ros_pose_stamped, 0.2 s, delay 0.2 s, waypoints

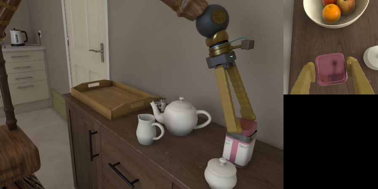R 865 610 141, 40 7 -91, -3 -100 -9, 80. Camera 1046 -18 416, -67 67 -32, 71 71 2
pose: {position: {x: 0.8646, y: 0.6101, z: 0.1414}, orientation: {x: -0.978, y: 0.025, z: -0.202, w: 0.041}}
gripper: {position: 0.0801}

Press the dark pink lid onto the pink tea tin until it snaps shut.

pose: {position: {x: 0.8691, y: 0.6147, z: 0.1387}, orientation: {x: -0.980, y: 0.024, z: -0.196, w: 0.035}}
gripper: {position: 0.0650}
